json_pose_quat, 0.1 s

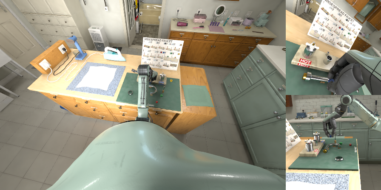R 648 -174 125, -1 0 -100, 72 -69 -1, 8, tips 20 40 149, 31 65 150, 8 69 150, -13 50 68. Camera 100 -13 762, 55 -10 -83, -18 -98 0
{"arm": {"position": [0.648, -0.174, 0.125], "rotation": [0.003, -0.919, -0.393, 0.002], "gripper": 0.008, "thumb": [0.020, 0.040, 0.149], "index": [0.031, 0.065, 0.150], "middle": [0.008, 0.069, 0.150], "ring": [-0.013, 0.050, 0.068]}}

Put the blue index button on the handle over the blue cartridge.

{"arm": {"position": [0.673, -0.220, 0.137], "rotation": [-0.001, -0.920, -0.392, -0.001], "gripper": 0.000, "thumb": [0.020, 0.050, 0.147], "index": [0.030, 0.062, 0.149], "middle": [0.008, 0.064, 0.148], "ring": [-0.013, 0.052, 0.068]}}
